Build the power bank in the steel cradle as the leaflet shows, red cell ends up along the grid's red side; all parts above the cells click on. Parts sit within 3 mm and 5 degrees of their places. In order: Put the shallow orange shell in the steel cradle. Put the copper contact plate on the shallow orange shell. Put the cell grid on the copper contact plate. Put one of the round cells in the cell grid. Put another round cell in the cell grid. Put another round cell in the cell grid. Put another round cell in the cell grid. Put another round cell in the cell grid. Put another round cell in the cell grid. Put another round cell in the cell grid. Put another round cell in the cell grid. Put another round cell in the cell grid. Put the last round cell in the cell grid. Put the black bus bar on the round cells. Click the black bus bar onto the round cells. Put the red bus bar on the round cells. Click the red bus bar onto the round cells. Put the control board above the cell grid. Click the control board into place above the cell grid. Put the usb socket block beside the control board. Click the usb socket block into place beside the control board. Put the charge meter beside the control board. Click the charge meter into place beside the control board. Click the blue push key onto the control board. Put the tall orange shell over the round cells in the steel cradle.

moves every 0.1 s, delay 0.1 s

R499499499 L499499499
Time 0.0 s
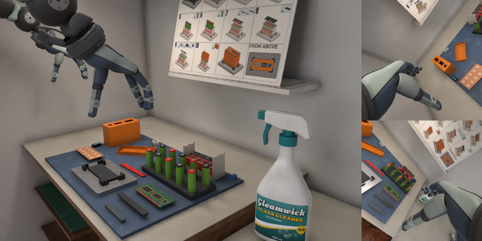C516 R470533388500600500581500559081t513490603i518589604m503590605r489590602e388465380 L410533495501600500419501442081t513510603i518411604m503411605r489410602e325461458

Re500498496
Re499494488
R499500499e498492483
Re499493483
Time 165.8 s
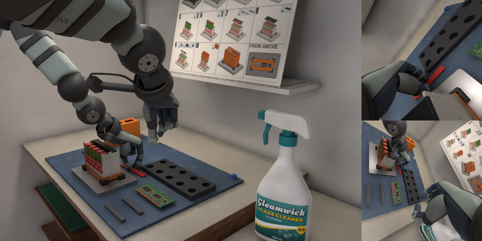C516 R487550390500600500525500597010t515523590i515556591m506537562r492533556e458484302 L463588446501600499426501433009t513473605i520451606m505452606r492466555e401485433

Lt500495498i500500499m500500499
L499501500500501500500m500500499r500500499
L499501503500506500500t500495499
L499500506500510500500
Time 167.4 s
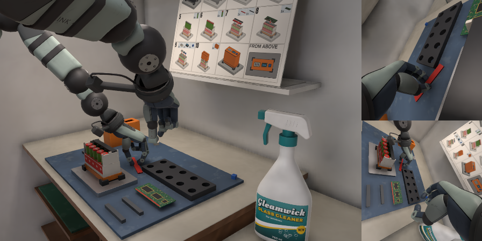C516 R487550391500600500525500597010t515523590i515556591m506537562r492533556e458484302 L465588455501600500403501475008t513471605i520451605m505451605r492466554e394486448

Lt499499500i500501500
Lt501500500i500501500m500501500
Lt500501500i500499500m500499500
hold
Lt500501500i500498500m500498500
Lt500502500i500498500m500498500
Lt500504500i500497500m500497500
hold
Lt500504500i500499500
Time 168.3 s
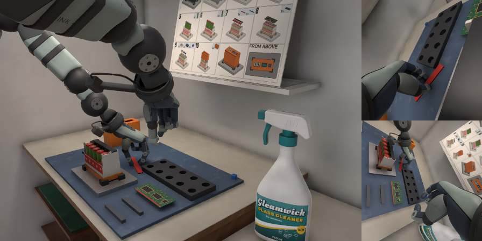C516 R487550391500600500525500597010t515523590i515556591m506537562r492533556e458484302 L465588455501600499403501475014t514474605i520447605m505448605r492466554e394486448

Lt500504500i500501500
L498499500
L498496500
L499491500
L499486500t499499500m500499500r500500501
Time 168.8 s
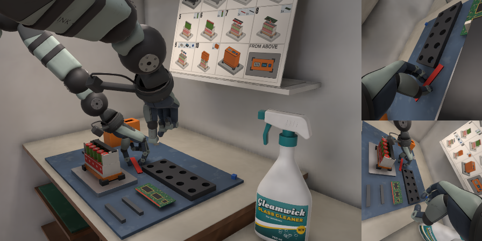C516 R487550391500600500525500597010t515523590i515556591m506537562r492533556e458484302 L465587455501600499403501475017t514477605i520448605m505448605r492466554e393485447

L499487500t499498500i500499500
Lt499497500
hold
hold
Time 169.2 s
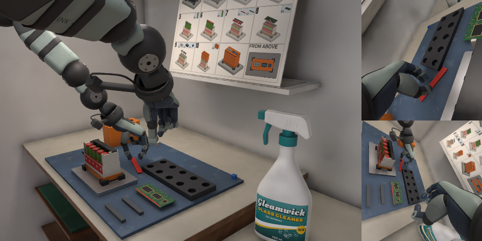C516 R487550391500600500525500597010t515523590i515556591m506537562r492533556e458484302 L465583454501600500403501475016t513475605i520447605m505447605r492466555e392483447

Lt500501500i500498501
Lt500508501i499489502m499505497
Lt500521501i498476502m499515481
L498499500t500530499i495470499m500517467
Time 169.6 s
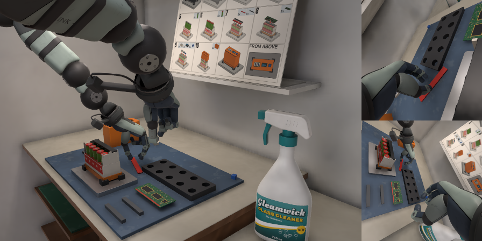C516 R487550391500600500525500597010t515523590i515556591m506537562r492533556e458484302 L465583455501600499403501475021t513478605i520441607m505449603r492466555e392483447

Lt500529498i496474497m501510464
Li494485496m501502476
Lm500500489
Li498498499m500500496
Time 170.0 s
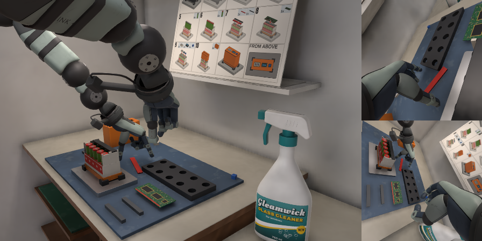C516 R487550391500600500525500597010t515523590i515556591m506537562r492533556e458484302 L465583455501600500403501475059t513509604i514412604m505463565r492466555e392483447

hold
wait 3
L499500500t500494501i500502500
L498501500t500491500i499505501
L498502501t500488495i500508498
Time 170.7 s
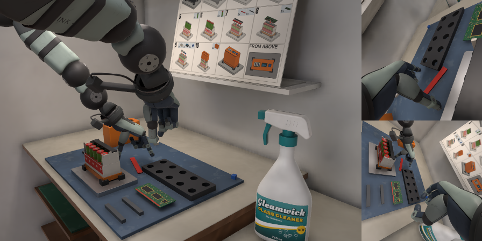C516 R487550391500600500525500597010t515523590i515556591m506537562r492533556e458484302 L465583455501600499403501475059t513510603i513413605m505463563r492466555e392483447

L498503502t500488490i500508493
Lt500489487i500508489
L499501501t500490490i500507487
Lt500490495i500508492
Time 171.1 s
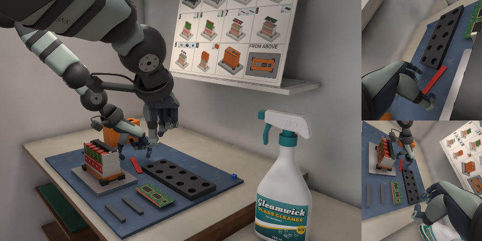C516 R487550391500600500525500597010t515523590i515556591m506537562r492533556e458484302 L465585455501600499403501475035t513493594i513427598m505463563r492466555e392484447

L498500500t501489498i501509495
Lt501495500i501510499
Li501505500
Li500505500
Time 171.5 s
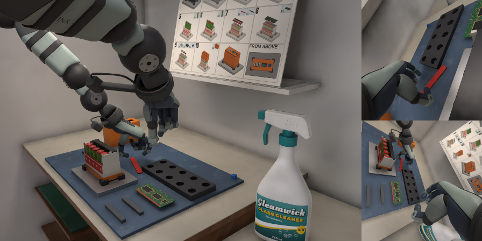C516 R487550391500600500525500597010t515523590i515556591m506537562r492533556e458484302 L464585455501600500403501475021t514483591i514436591m505463563r492466555e392484447

Li500504500
Lt500499500
L499499499t500497500
Lt500498500
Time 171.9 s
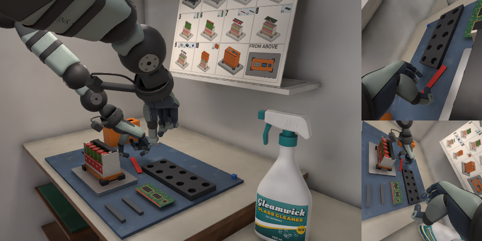C516 R487550391500600500525500597010t515523590i515556591m506537562r492533556e458484302 L464585455501600499403501475018t514483591i514442592m505463563r492466555e392484447

Lt500499499i500501499m500500499
Li500501500m500500499
hold
L499502500500498500500t500497499i500503499m500500499r500500499
L499506500500494500500t501495499i501504498m500500497r500500497
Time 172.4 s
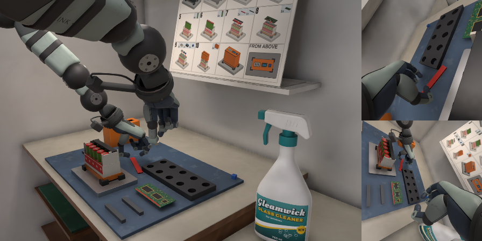C516 R487550391500600500525500597010t515523590i515556591m506537562r492533556e458484302 L464585455501600500403501475016t514481590i514443591m505463562r492466555e392484447

L499510500500493500500t500498500i500499500m500500501r500500501
L499513499500494500500t500500501r500500501
L499512500t500501501
L498510500500499500500
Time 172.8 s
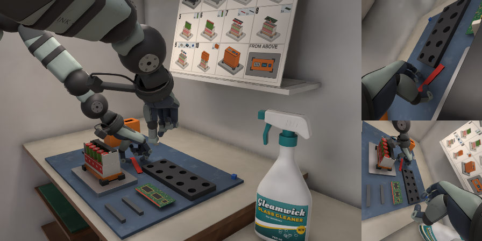C516 R487550391500600500525500597010t515523590i515556591m506537562r492533556e458484302 L465591455501600499406501466013t514479590i514443591m505464562r492466555e396487446

L498507501
L499504500
L498504500i500500501
hold
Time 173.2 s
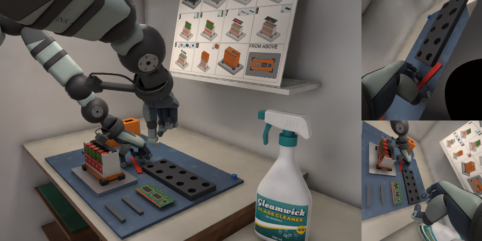C516 R487550390500600500525500597010t515523590i515556591m506537562r492533556e458484302 L465592455502600500406501466013t514479590i514443591m505463562r492466555e397488446

hold
Lt500497500i500502501
Lt500495500i500504501
hold
Li500504501
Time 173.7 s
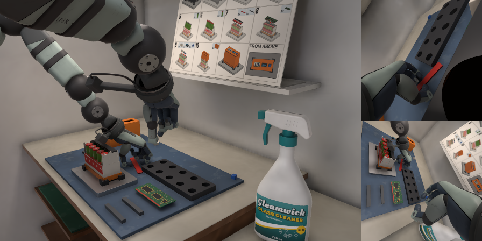C516 R487550391500600500525500597010t515523590i515556591m506537562r492533556e458484302 L465592455502600500406502465010t514476590i515445591m505463562r492466555e397489446

Li500504501
hold
Lt500498500i500504500
Lt500498500i500505500
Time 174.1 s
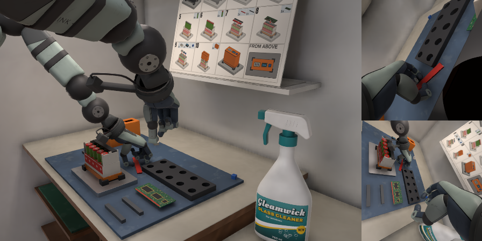C516 R487550391500600500525500597010t515523590i515556591m506537562r492533556e458484302 L465592455502600500406502465006t514474590i515446591m505463562r492466555e397489446

Lt500498500
Lt500498501
Lt500500501i500499501
Lt500500499i500502500m500500499
Lt501499499i501504499m500500497r500500498
hold
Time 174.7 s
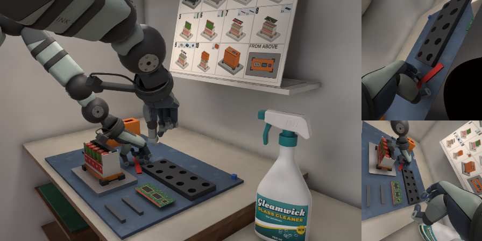C516 R487550390500600500525500597010t515523590i515556591m506537562r492533556e458484302 L465592455502600500406502465004t514472590i515448591m505463562r492466555e397489446

Lt501498499m500500497r500500497
Lm500500497
Lr500500498
Lm500500497r500500498
hold
L496501499r500499498
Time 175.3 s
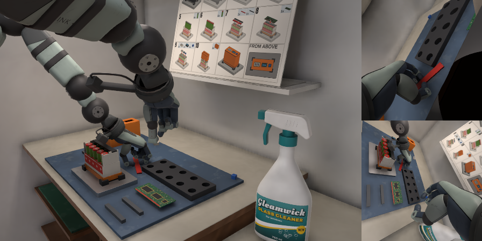C516 R487550391500600500525500597010t515523590i515556591m506537562r492533556e458484302 L465592455502600500406502465004t515472589i515449591m505463556r492466551e397489446

L496498499
L496493499500499500500i500504499
L497488499t499497499r500499499
L497482497500498498500t500496499i501505498m500499499
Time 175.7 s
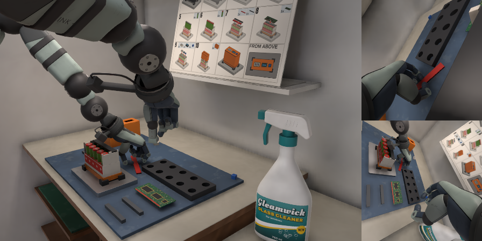C516 R487550391500600500525500597010t515523590i515556591m506537562r492533556e458484302 L464590455502600500406501465004t515472590i515450591m505463556r492465549e395486445

R498499500 L494476495500498498500m500499498r500499499
L491468492500497497500i501505498r500499498
L487462488501496496500t500495498m500500498
L484458485501495496500
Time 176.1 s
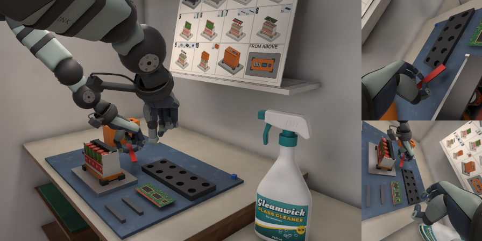C516 R487550391500600500525500597010t515523590i515556591m506537562r492533556e458484302 L461576451506600500408506460004t515473590i516450591m505462554r492464547e388476441

L482457484501495496500
L482458483501495496500
L481459482501495496500
L481459483501495496500e466481486
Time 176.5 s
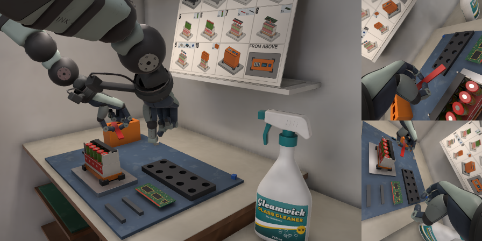C516 R487550391500600500525500597010t515523590i515556591m506537562r492533556e458484302 L454560445512599502412511454004t514473590i515450591m505463553r492464547e377467434

L481459483501495497500e464487499
L481470482501495497500e472493503
L481488482501495496500e486497500
L485510486501495496500e506502503
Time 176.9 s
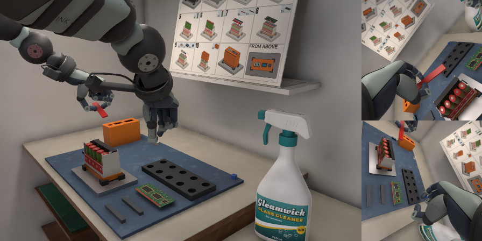C516 R487550391500600500525500597010t515523590i515556591m506537562r492533556e458484302 L446545437517598505417517448004t514473590i515450591m505463553r492464547e362460431

L492533493501495496500e532512512
L498542498501495496500e545518511
L500538500501496497500e542517499
L499529499501497498500e533514491
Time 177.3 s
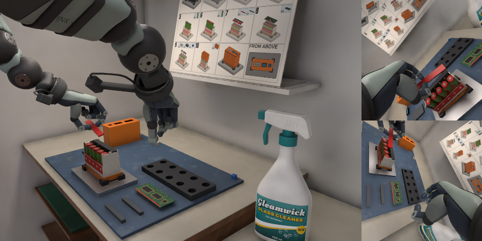C516 R487550391500600500525500597010t515523590i515556591m506537562r492533556e459483302 L444561435523597508422523441004t514473590i515450592m505463553r492464547e376466433

L497519499501498498500e524511491
L497511499501499499500e515507495
L498505500
hold
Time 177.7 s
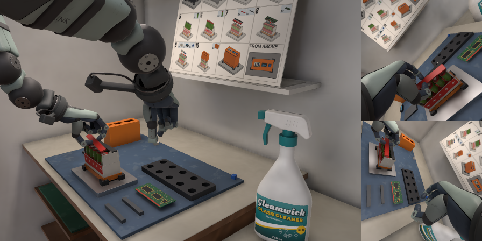C516 R487550390500600500525500597010t515523590i515556591m506537562r492533556e458483302 L443567434524597509424525440004t514473590i515450592m505463553r492464547e383469430

hold
hold
L498502501496495498500
L497505503492491496500
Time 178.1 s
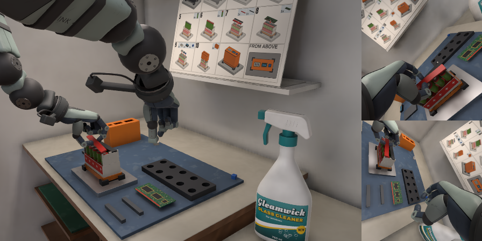C516 R487550391500600500525500597010t515523590i515556591m506537562r492533556e458483302 L444567434525597507426524437004t514473590i515450592m505463553r492464547e384469430

L498506502494493497500
L498504501t500496498i500503498
Lt500499500i500501500
L498500500t500501500i500500499
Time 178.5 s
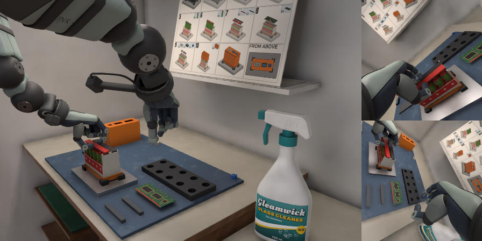C516 R487550391500600500525500597010t515523590i515556591m506537562r492533556e458483302 L443569435527596504431522431004t514472590i515450592m505463553r492464547e385470430

L499500500
Lt500502500i500499499
Lt500503500i500497500m500500501r500500501
Lt500504500i500495500
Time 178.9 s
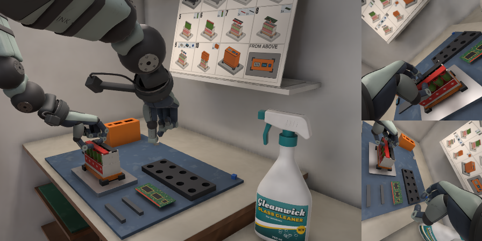C516 R487550391500600500525500597010t515523590i515556591m506537562r492533556e458483302 L443569435527596504431522431005t514474590i515449591m505463553r492464547e385470430

Lm500501504r500501504
Li499497500m500501506r500502505
Lm500501506r500502506
L498500500500501501500i499499501m500500505
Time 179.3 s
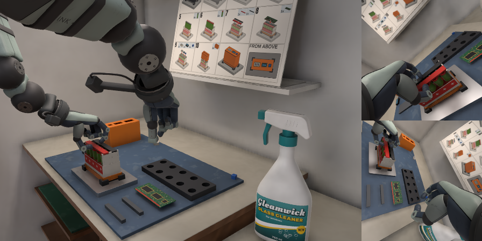C516 R487550391500600500525500597010t515523590i515556591m506537562r492533556e458483302 L443569435527596504431522431010t514477590i515445591m505464559r492466552e385470430

L499500499499502507500r500500503
L499500498497503514500m500500502
L497499497497504516500r500500501
L496498497497505515500t500499501i500502500m500500501
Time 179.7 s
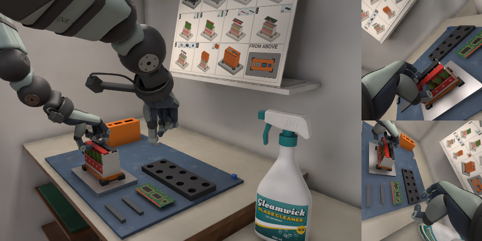C516 R487550391500600500525500597010t515523590i515556591m506537562r492533556e458483302 L443569434510600501425508434011t514477590i514444592m505464562r492466555e382470435

L498495499498503509500t500496501i501505500
L500493501499501503500
L501496502500501500500t500496500i501505500
L501499502500501500500i500505500
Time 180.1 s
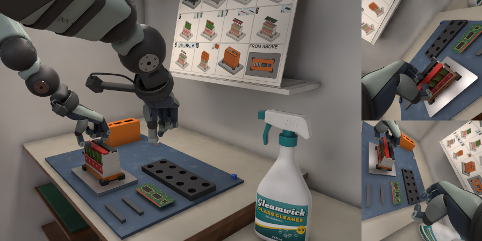C516 R487550391500600500525500597010t515523590i515556591m506537562r492533556e458483302 L443568434501600499423500437006t514474591i515448592m505464562r492466555e380469436

hold
Lt500498500
Lt500498500
Lt500499500
L498500500t501498498i501503498
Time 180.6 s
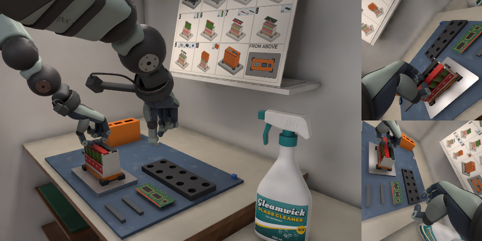C516 R487550391500600500525500597010t515523590i515556591m506537562r492533556e458483302 L443568434501600499422500437001t514471591i515452592m505464562r492466555e380469437

L498504500t500498500i500500499
L498508500
L499510500
L499511500i500499501
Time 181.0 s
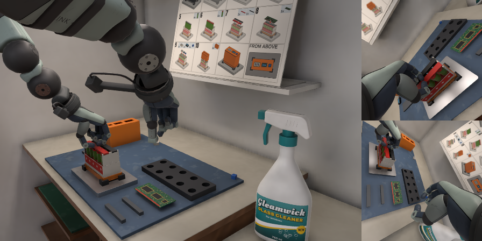C516 R487550390500600500525500597010t515523590i515556591m506537562r492533556e458483302 L443569434502600499422501437000t514469590i516453590m505464562r492466555e382470437

L498513501t500498499i500502500
L498516501t501492497i501508498m500500498r500500498
Lt502486493i502513494m500500497
L498513500t503484492i503514493r500500497
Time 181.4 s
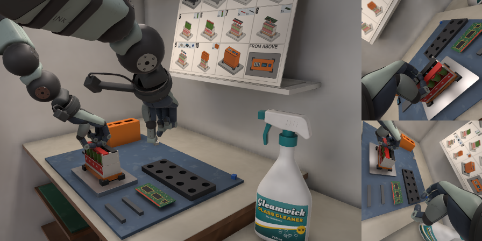C516 R487550390500600500525500597010t515523590i515556591m506537562r492533556e459483302 L444571435503600500423502437000t515466586i516456587m505464561r492466554e383471437

Lt502487494i502511495m500500497
Lt502488495m500500497r500500498
Lt502489495i502510496r500500498
Lt502490496i501509497m500500497r500500498
Lt502491497i501508498r500500498
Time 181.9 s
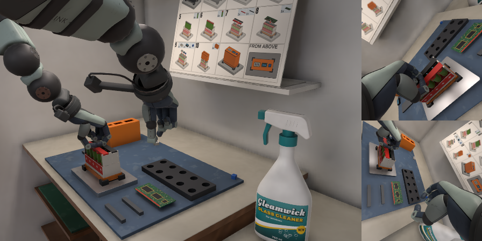C516 R487550390500600500525500597010t515523590i515556591m506537562r492533556e459484302 L444571435503600500422502437000t514465587i517456587m505464557r492466551e383471437

Lt502492497i501507498m500500497r500500498
Lr500499498
Lt501493498i500506499m500499498r500499498
Lt501494498i500505499
Lt501494499r500499499
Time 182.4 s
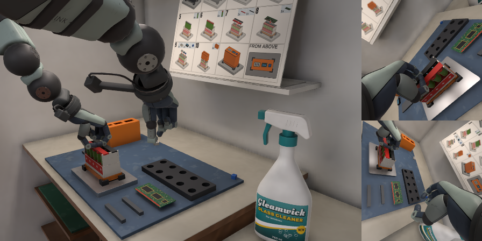C516 R487550390500600500525500597010t515523590i515556591m506537562r492533556e459484302 L444571435503600500422502437000t514465586i516456587m505463553r492465548e383471437

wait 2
Lt502493498i501506499
L496509499
L496501499
L497494499
L497492499t501494498i500505499r500499499
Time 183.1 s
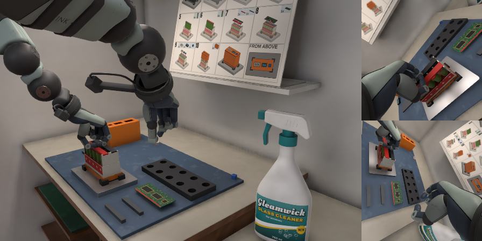C516 R487550391500600500525500597010t515523590i515556591m506537562r492533556e458484302 L443570435502600499422501437000t515465588i517457589m505463553r492464547e381470437

R497500501500501500500t499497500i499503500 L497492499t501495498i500503499
R495503505500505500500t499493501i499506500 L498492499t500501500i499499500m500500503r500501502
R495510511500509500500t499490501i499509500 L498490504500502500500t500509503i499491502m500501507r500502506
R494522516500513500500t498489501i499511500 L497486513500506500500t500512502i499488502m500500507r500501506
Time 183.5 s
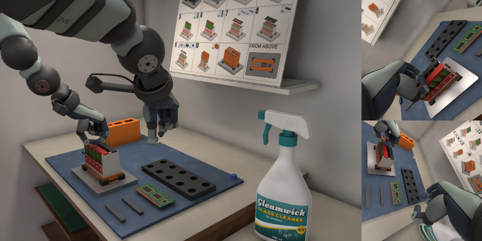C516 R486551392500600501530500595016t514519591i514559591m506537562r492533556e459483305 L443566434501600499422500438000t515466589i517456590m505463554r492464548e378468437

R493531518500516499500t498492500 L495483523500511500500i498490502m500500505r500500505
R493532518500517499500i499505500 L492482533500515500500m500500504r500501504
R493532517500517500500 L490483541500517499500e457511543
R493532516500516500500t501499499 L491484544500518499500e457516541
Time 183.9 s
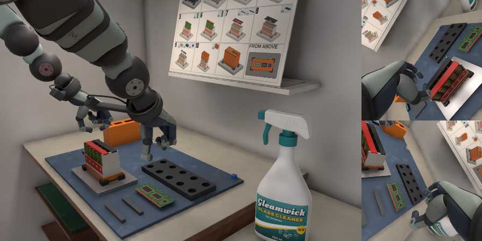C516 R485563399500600500549500587030t512510591i513568591m506537563r492533556e462482315 L442560444501600500413501450010t515476591i515445592m505463561r492465554e367468447

R493533517500516500500 L491484544500518500500e461518534
R494532516500517500500 L491485543501518500500
R495530514500516499500 L492485544501519500500
R496523511500512499500 L491485543500519500500
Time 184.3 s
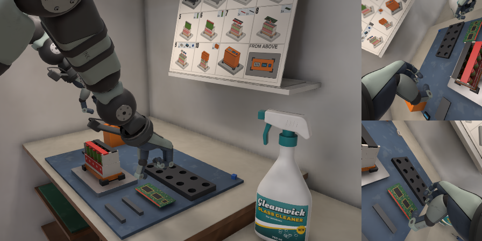C516 R482579407500600500571500570031t513510591i513569591m506537563r492533556e464485339 L438552467502600500402501478010t515477591i514445592m505464563r492466555e347477465

R497515507501508500500 L491485543500518500500
R498507502501504500500 L492486543501518500500
L493491538501517500500
L494498529501513500500
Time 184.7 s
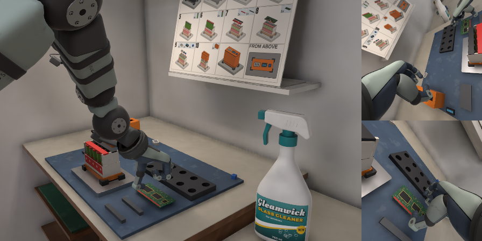C516 R481585411500600501578499562031t513510591i513569591m506537563r492533556e464487346 L435546487502600499400502506010t515477591i514445592m505464563r492466555e344482470

L496503518501508500500
L498502507501504500500
hold
hold
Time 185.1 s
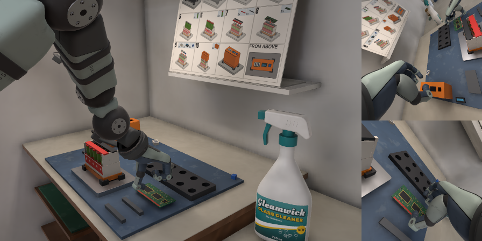C516 R481585411500600501578499562031t513510591i513569591m506537563r492533556e464487346 L434547494501600500401501517010t515477591i514445592m505464563r492466555e345484472

hold
hold
hold
R501500497 L501499497
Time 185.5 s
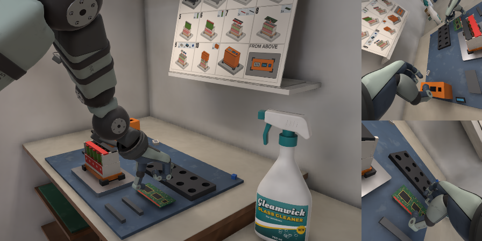C516 R481585411500600501578499562031t513510591i513569591m506537563r492533556e464487346 L434547494501600500401501517010t515477591i514445592m505464563r492466555e345484472

hold
hold
hold
hold
R499503499
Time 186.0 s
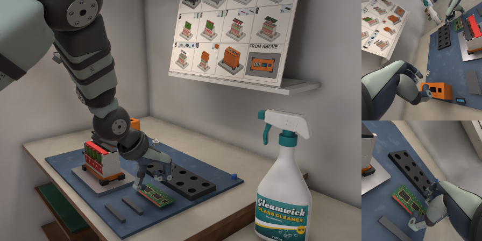C516 R481585410500600501578499562031t513510591i513569591m506537563r492533556e464487345 L435547494501600500401501517010t515477591i514445592m505464563r492466555e345484471

R499508499
R500511499
R500511499499501500500
R499509499
